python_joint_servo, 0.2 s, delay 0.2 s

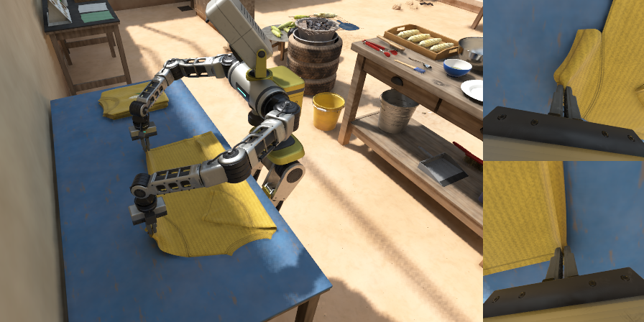R joints 75 47 -90 89 -102 78 -47, 485 -245 837, 3 0 -100, 100 1 3, 5. L joints 89 32 -106 60 -83 73 -62, 577 256 871, 4 0 -100, -100 -1 -4, 4. Torso joints 407. Base. Camera 605 1036 1795, -32 -69 -65, -90 43 0
right.servo_j([1.304, 0.817, -1.564, 1.560, -1.774, 1.360, -0.814])
right.gripper.move(0.005)
left.servo_j([1.552, 0.567, -1.849, 1.055, -1.454, 1.278, -1.087])
left.gripper.move(0.004)
torso.move(0.407)
base.move(0.000, 0.000, 0.000)

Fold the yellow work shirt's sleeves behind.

right.servo_j([1.322, 0.860, -1.555, 1.643, -1.788, 1.369, -0.777])
right.gripper.move(0.007)
left.servo_j([1.629, 0.653, -1.846, 1.230, -1.472, 1.320, -1.001])
left.gripper.move(0.006)
